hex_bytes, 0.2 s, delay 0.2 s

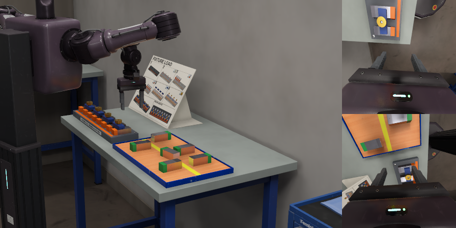R -163 600 2176, 0 100 0, -92 0 -38, 70. L -490 601 2584, 0 100 0, -89 0 -46, 70. Base. Camera 744, 0 28 96, 100 0 0

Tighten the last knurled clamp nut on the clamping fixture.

8008008008008008005D08047FE7FF8008008005CF800800800
